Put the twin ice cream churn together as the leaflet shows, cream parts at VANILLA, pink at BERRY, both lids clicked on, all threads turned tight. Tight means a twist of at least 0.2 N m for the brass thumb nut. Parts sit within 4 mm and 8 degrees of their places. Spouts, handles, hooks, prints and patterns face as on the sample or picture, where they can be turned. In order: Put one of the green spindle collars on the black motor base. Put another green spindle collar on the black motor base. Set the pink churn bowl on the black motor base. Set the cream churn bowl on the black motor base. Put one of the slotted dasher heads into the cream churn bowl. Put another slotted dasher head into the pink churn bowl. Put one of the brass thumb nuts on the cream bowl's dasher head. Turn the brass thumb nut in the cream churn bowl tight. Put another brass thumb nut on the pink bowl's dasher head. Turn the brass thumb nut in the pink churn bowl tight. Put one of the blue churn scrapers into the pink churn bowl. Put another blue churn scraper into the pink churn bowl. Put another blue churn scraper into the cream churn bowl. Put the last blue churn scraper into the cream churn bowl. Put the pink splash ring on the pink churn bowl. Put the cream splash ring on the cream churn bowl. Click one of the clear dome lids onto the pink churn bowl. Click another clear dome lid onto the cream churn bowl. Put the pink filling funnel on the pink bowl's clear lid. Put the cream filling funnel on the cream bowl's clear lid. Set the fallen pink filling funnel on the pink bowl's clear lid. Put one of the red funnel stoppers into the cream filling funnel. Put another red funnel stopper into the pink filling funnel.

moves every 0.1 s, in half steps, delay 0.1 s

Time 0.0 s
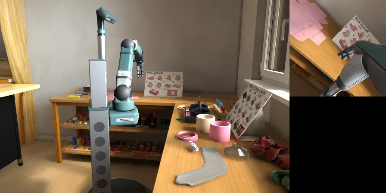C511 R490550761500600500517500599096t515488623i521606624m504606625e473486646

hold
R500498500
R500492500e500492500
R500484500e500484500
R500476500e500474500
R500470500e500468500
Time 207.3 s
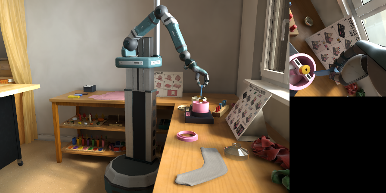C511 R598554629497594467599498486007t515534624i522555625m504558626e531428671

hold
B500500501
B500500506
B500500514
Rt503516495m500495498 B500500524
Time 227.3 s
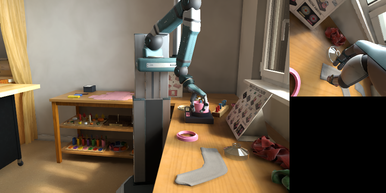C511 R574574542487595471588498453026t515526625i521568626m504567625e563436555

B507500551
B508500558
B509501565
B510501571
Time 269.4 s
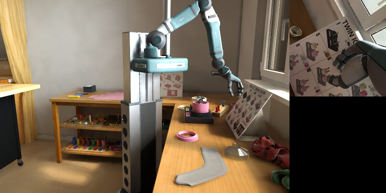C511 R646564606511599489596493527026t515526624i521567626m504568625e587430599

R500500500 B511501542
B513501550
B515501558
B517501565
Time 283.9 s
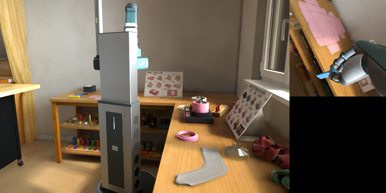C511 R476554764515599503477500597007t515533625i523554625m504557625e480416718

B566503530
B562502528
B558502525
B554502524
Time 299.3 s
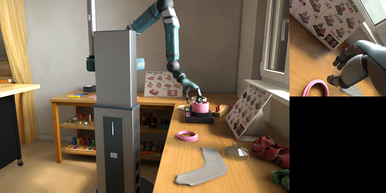C511 R568569567499599485594496466026t515526624i521567625m505567625e528431585

B458500496
B464500497
B472500498
B481500498
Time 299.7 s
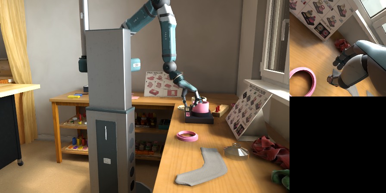C511 R562569550498599485594496465026t515526624i521567625m505567625e522431570

B489500499
hold
hold
R500526506503502500500t500498500i500503500m500503500
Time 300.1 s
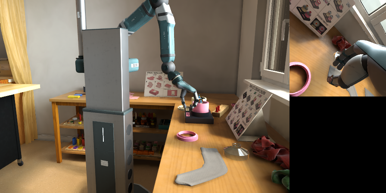C511 R560569546498599485593496465026t515526624i521567625m505567625e521431567

R502554513507506498500t500486500i500515500m500515500
R504582517510508498500t500474500i500526500m500526500
R504598520513510498500t500465499i500531500m500535500
R501604523513512498500t500465494i500537492m500536494
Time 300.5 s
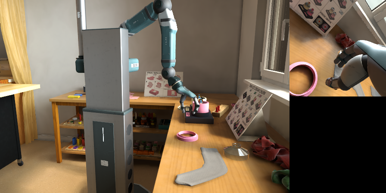C511 R561582549498600491592498460062t515509625i521586626m505586626e529445565

R501600523511512497500t500468488i500532486m500529490
R502582518508508497500t500479488m500519489
R501560514507506498500t498488492m500511492
R500532508
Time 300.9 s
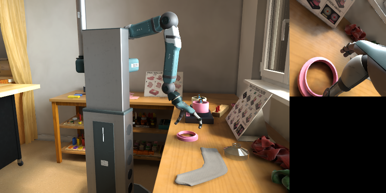C511 R561602553500600499589500454096t515472614i521622614m504620616e535462563

Rt500498498
Rt501499499
hold
hold
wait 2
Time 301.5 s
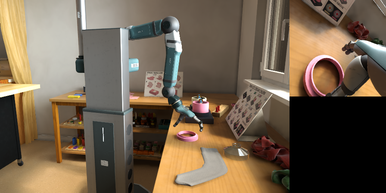C511 R561604554500600500588500453096t515469612i521624612m504624613e535464563

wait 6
R499516499
R499530499500502500500
R500536500
R501534499
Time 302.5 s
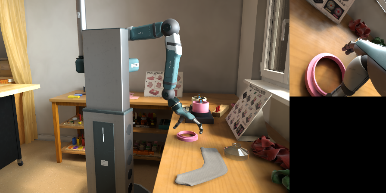C511 R561609553500600500588500452096t515469612i521624612m504624613e536469563

R500532500500500500500
R499526501
R500514500
R500506500
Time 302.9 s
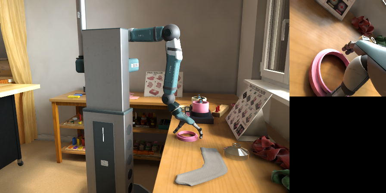C511 R561615554500600500588500452096t515469612i521624612m504624613e536474563

hold
hold
Rt500505503i500495504m500496504
hold
Ri500495504m500495504
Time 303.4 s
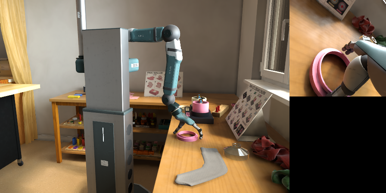C511 R561615554500600500588500452096t515471613i521622614m504622615e536474563

Ri500495504m500494504
Rt500501501i500495504m500494504
Rt500501501i500494504m500495503
Rt500503502i500492504m500495503
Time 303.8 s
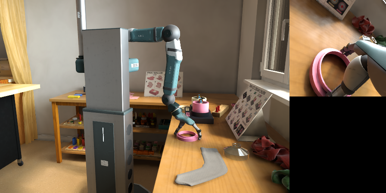C511 R561615554500600500588500452096t515475615i521616619m504616620e536474563

Rt500504502i500492504m500495503
Rt500504503i500493504m500495503
Rt500499500i500499500m500494503
Rt500499499i500500499m500493502
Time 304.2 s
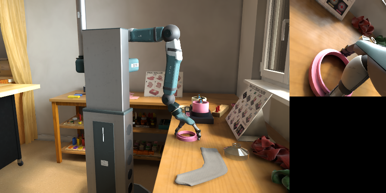C511 R561615553501600500588499452096t515477617i521611622m504612623e536474563

Rm500493502
Rm500493502
Ri500501500
Ri500502499
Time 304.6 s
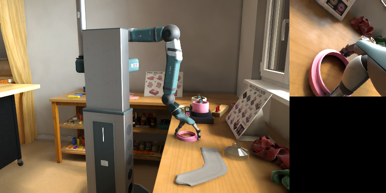C511 R561615553501600499588499452096t515476616i521612621m504610624e536474563

Rm500494501
Rt500502501i500498501m500498500
Rt500508503i500494502m500495500
Rt500513505i500490504m500493501
Rt500513505i500490503m500492502
R499498501m500491502
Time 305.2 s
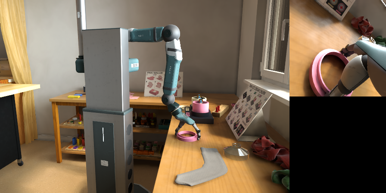C511 R561615553501600500588499452096t516480618i522611621m504610623e536474563

R500476506i499489503
R505450512500496500500t499510503m500491502
R516428530500490500500
R525418550500486500500
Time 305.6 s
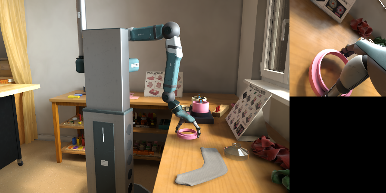C511 R562607555500600500589500454096t516481620i521610621m504610624e537465566

R532420566501482501500
R535426575501480501500
R538432580500478500500t498508502i500488504m500490502
R541438586500476500500
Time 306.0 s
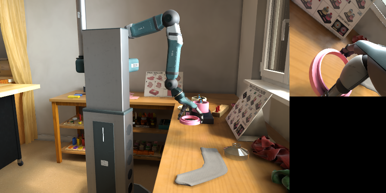C511 R568591569500600500594500466096t516481620i521611621m504610624e537448578

R543444590500476500500
R544448591500476500500
R543454593501478501500
R544458594501478501500
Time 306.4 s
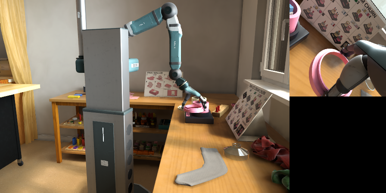C511 R577579588500600500599500484096t516481620i522610621m504610624e535438593

R546462598500476500500t497508502i499488504
R548466600501476499500
R546474601501478499500
R546482601500480500500
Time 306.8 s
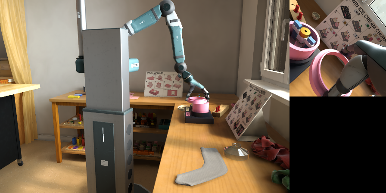C511 R587571608500600500600500501096t515481620i521610622m504610624e533434605

R546492601500480500500
R545500597500482500500
R535508580500486500500t498507501m501490501
R527510559501490499500
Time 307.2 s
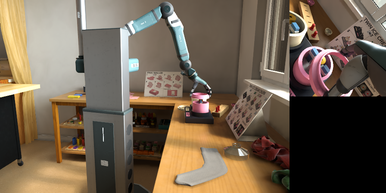C511 R596570628499600500599501516096t515481620i521610622m504610624e534437615

R513508533501494499500
hold
hold
hold
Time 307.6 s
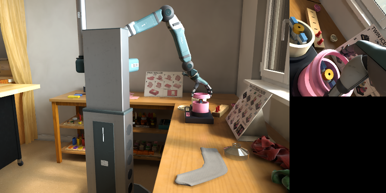C511 R599572634500600500598500519096t515480619i521610622m504609624e535439617

hold
R501518501501502499500
R501536501504504498500
R501542501
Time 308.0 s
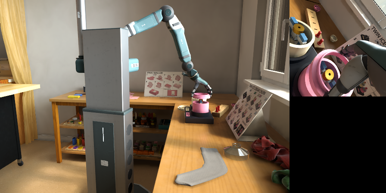C511 R599574634500600501598500518096t515480619i521610622m504609624e537442618

R501536501
R497528500
R499522499501502499500
R500514500
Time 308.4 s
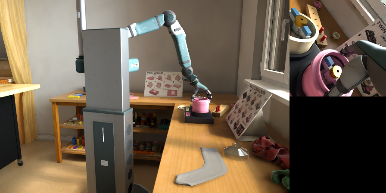C511 R599581634501600502599499517096t515480619i521610622m504609624e539448618

R500504500500500500500
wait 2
R500500500t499507502m501490502
hold
Rt498504501i499494502m500495501
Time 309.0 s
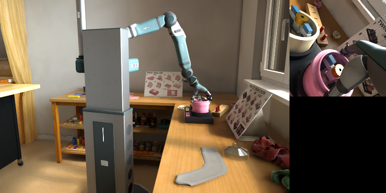C511 R599583634501600502599499517096t515480618i522612621m504610624e539448618

Rt500501500i500501500m500500499
Rt500498499i500502499m500502499
Rt501496497i500504497m500504497
Rt503491495i500510492m500513490
Rt499488491i500513490m500515489
Rt499493495i500510493m500511492
Rt498498498i500504497m500504497
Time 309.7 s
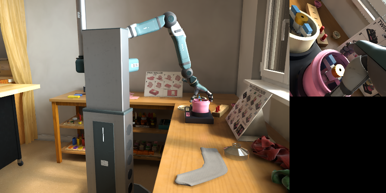C511 R599583634501600502599499517096t516469612i522622613m504623614e539448618

Rt500502501
hold
hold
R503482521500496500500
R507466546500490500500
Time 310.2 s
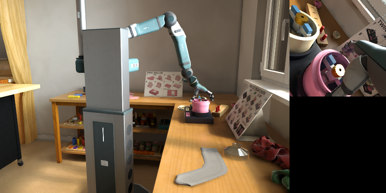C511 R599581636501600502598499518096t515469612i522624612m504625613e539447619

R508460575500486500500
R508468596499482501500
R507480609499478501500
R500496613500478500500
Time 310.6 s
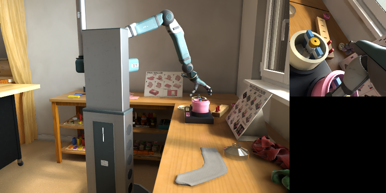C511 R601575654500600501595500530096t515469612i522624612m504625613e535445628

R495508614500480500500
R490518612500480500500
R486528611500480500500
R482534610501480499500
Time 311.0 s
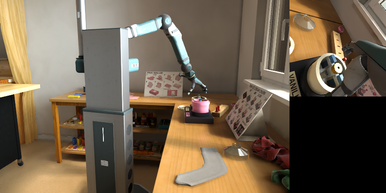C511 R599578678499600501590500545096t515469612i522624612m504625613e533451640

R477542606501482499500
R475548602500482500500
R474554598500482500500
R472558593501484499500
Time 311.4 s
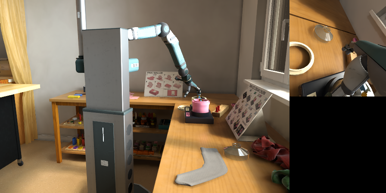C511 R594588699499600500583500556096t515469612i522624612m504625613e531464651

R469564588501484499500
R469564579500486500500
R473556562500488500500
R481544545501492499500
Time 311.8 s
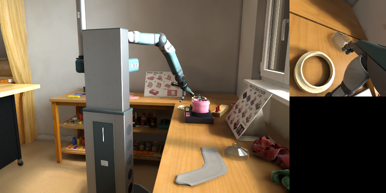C511 R588601716499600499576501565096t515469612i522624612m504625613e527480658

R489524525501496499500
hold
R499500501
hold
R500502500
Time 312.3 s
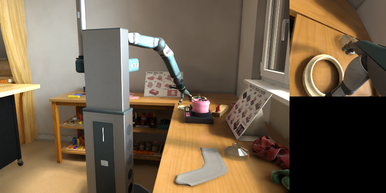C511 R587605719500600500575500566096t515469612i522624612m504625613e526484660

R500514500
R499528499
R499534499
R500534500
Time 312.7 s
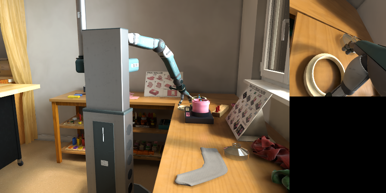C511 R586609719500600500575500566096t515469612i522624612m504625613e525489659

R500532500
R500526500
R500516500
hold
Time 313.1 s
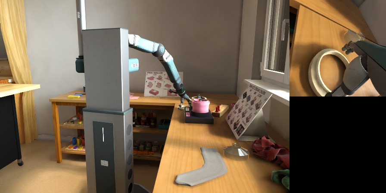C511 R587615719500600500575500566096t515469612i522624612m504625613e525495659

hold
hold
Rt500504503i500496503m500495504
hold
Ri500496504m500495504
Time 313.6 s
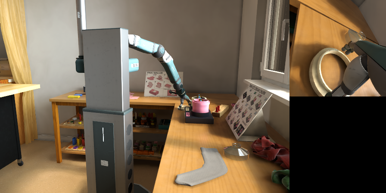C511 R587615719500600500575500566096t515472614i522621614m504621616e525495659

Rt500502501i500496503m500495503
Rt500502501i500496503m500495503
Rt500499499i500494503m500495503
Rt500496497i500495503m500496503
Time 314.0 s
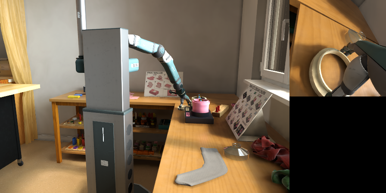C511 R587615719500600500575500566096t515474615i522616618m504616619e525495659

Ri500496503m500496503
Ri500497502m500496503
Rt500498499i500496503m500495503
Rt500498499i500495503m500494503
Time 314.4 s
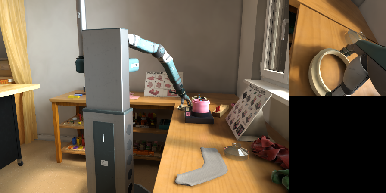C511 R587615719500600500575500566096t515470612i521612621m504613623e525495659

Ri500495503m500494503
Ri500493503m500493502
Ri500494502m500493501
Ri500495502m500492501
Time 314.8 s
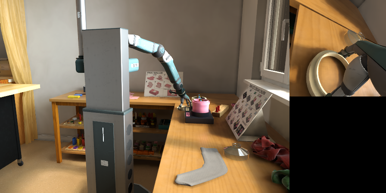C511 R587614719501600501575499566096t515468611i521605624m504609624e525495659

Rm500494501
Ri500493501
Ri500499500
Ri500501500
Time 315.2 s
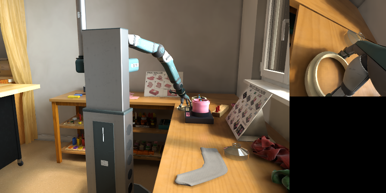C511 R587614719501600501575499566096t515468611i521600625m504607624e525495659

Ri500502500m500501500
Rt500505503i500494501m500499500
Rt500506503
R499490499t500505503
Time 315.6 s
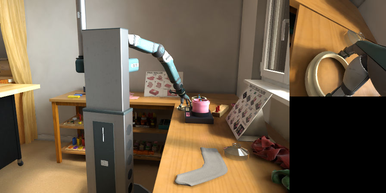C511 R587614719501600501575499566096t515469612i521600626m504608624e525495659

R499466499m500498501
R501434496
R502410491500502500500t500503502i499498501
R506400484t500505502i500496500m500497501
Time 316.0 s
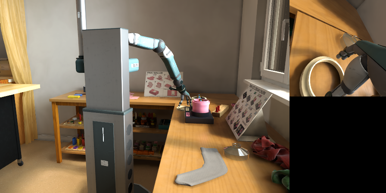C511 R587602718500600500575499566096t515474615i521596626m504606625e526481659

R509418481499504501500t500502502i500498499m500494500
R508458488t500502502i500500499m500494500
R503490497t500502502i500499499m500495500
Rt500502501i500496500m500494500
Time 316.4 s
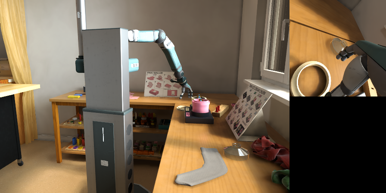C511 R588591715500600500576500564096t515477617i521594626m504600625e526470658

R500500500t500499499m500494500
Rt500497498i500495500m500495500
Rt500496498i500496500m500495501
Rt500497498i500496500m500495500
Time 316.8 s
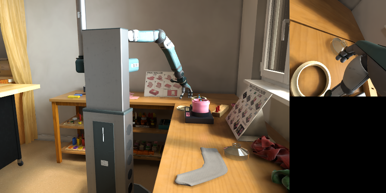C511 R588591715500600500576500564096t515476616i521588625m504593625e526470658

Rt500493496i500496500m500495500
Ri500496500m500495500
Ri500496500m500495500
Ri500495500m500495500
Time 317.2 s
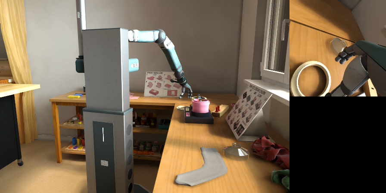C511 R588591715500600500576500565096t515469613i521583626m505587625e526470658

Rt500500499i500495500m500495500
Ri500495500m500495500
Ri500495500m500495500
Rt500499500i500495500m500495500
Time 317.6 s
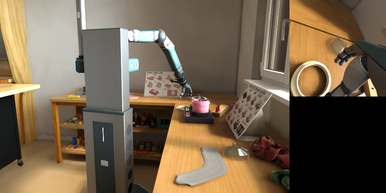C511 R588591715500600500576500565095t515469612i521577626m505581625e526470658

Rt500499499i500495500m500495500
Ri500494500m499495500
Ri500494500m499495500
Rt500499499i500494500m500495500
